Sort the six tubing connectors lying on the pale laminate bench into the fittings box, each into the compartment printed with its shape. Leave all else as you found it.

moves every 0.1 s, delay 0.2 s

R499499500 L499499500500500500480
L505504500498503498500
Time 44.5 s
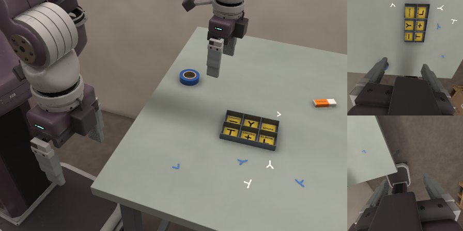C543 R461611341501600500455500411094e412510365 L529617420500600499456499410094e473526444

L515512500494507496472
L525519500492510495500
L533525501491512494480
L536527500490513492500
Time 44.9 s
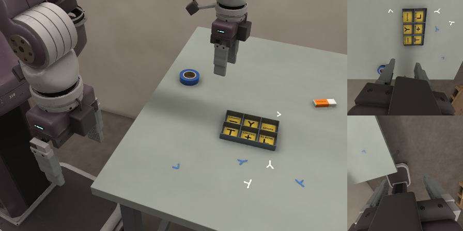C543 R461611341501600500455500411094e412510365 L533620419503600494450496414054e475527444

L536528500490513491480
L537528500490513491500
L537527501490512490500
L537528500490512489500
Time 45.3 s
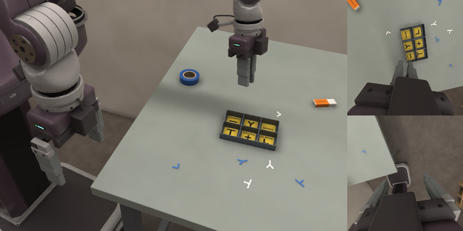C543 R461611341501600500455500411094e412510365 L549632419510597479434491426014e485537447

L537528500491512488500
L536526500491512488500
L533520500492511488500
L526514500494509490500
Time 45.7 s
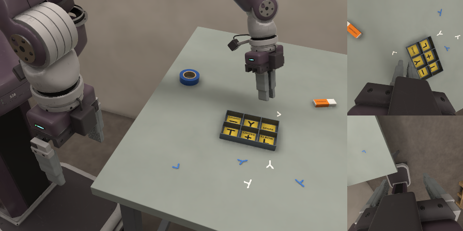C543 R461611341501600500455500411094e412510365 L565644419519592464420493440014e495553451

L517507500496506492500
L509502500497504495500
hold
L500499500
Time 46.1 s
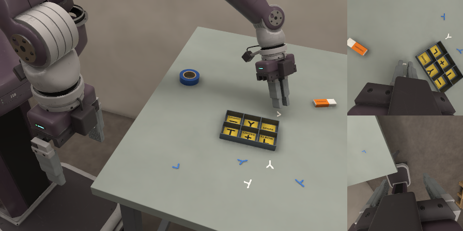C543 R461611341501600500455500411094e412510365 L575649419525586455413499450014e500566454

hold
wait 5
L498498500
hold
hold
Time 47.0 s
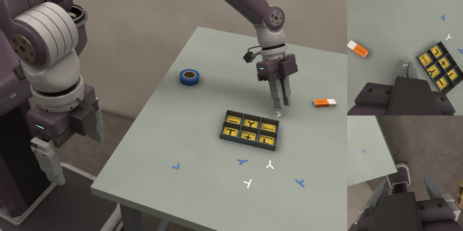C543 R461611341501600500455500411094e412510365 L575649419525585454413499451014e500567455

L499500500
L500509499500498500500
L500517499501496500500
L500516499
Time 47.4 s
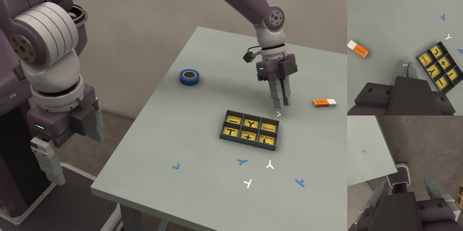C543 R461611341501600500455500411094e412510365 L575650419525585454413499451014e500567455

L500509499500499499500
L499503500
hold
hold
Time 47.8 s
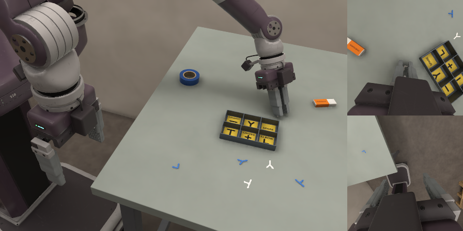C543 R461611341501600500455500411094e412510365 L576656418527585455415500448014e501572454

L498500500500500500486
hold
hold
hold
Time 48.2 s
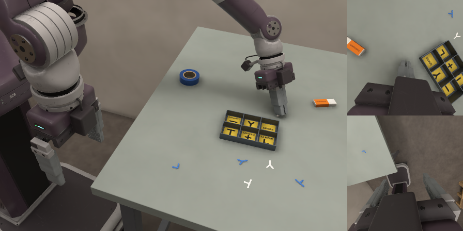C543 R461611341501600500455500411094e412510365 L576656418527585455415500448002e501572454

L499497500500501500500
L498481499502504498500
L497466496503508496500
L492469489504513496500
L489483483505516497500
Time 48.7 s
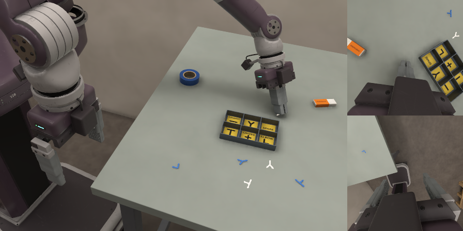C543 R461611341501600500455500411094e412510365 L576653418527585455414501450003e500569454

L487492479506518497500
L486497477505518497500
L485498476505518497500
L484499476504518497500
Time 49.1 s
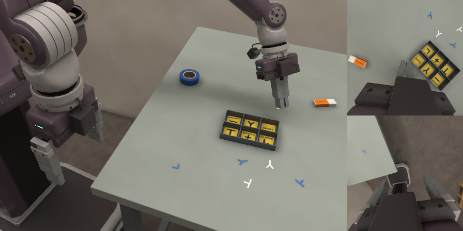C543 R461611341501600500455500411094e412510365 L572645412522587456405509470003e498563450

L484500476504518497500
L485502477504517497500
L486503478503518497500
L487504480502517497500
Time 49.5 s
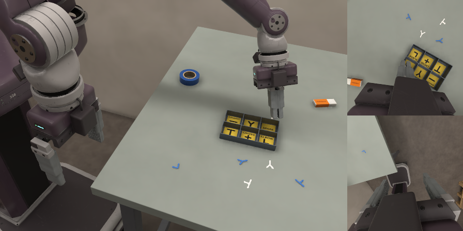C543 R461611341501600500455500411094e412510365 L566645402515589457401515497003e497563444

L490504485502513498500
L494502491501509498500
L497500496500505499500
hold
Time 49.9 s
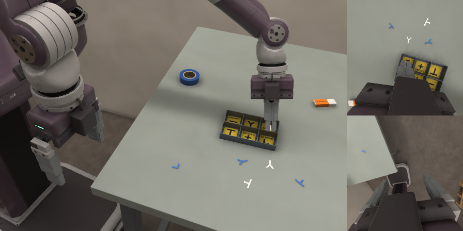C543 R461611341501600500455500411094e412510365 L561647393508591459404518521003e496566439

hold
hold
hold
L499504501
L499510501
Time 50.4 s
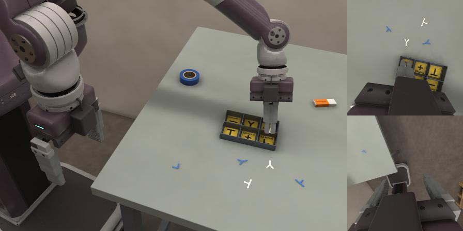C543 R461611341501600500455500411094e412510365 L560647392507591458405519525003e496567439

L499514501
L499514501
L499511500
L499506500500500499510
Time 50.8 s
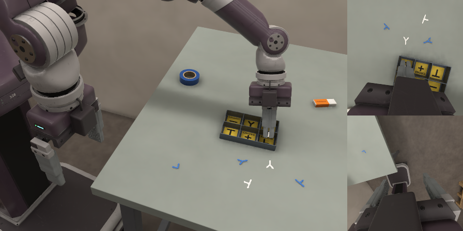C543 R461611341501600500455500411094e412510365 L560652393507591458405519525003e497570439

hold
hold
hold
L499497501
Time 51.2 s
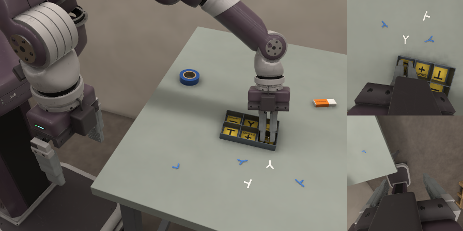C543 R461611341501600500455500411094e412510365 L560654392508591458405519525013e497572439

L499484501
L499472499500499500500
L499474495499494502500
L498486490498488503500
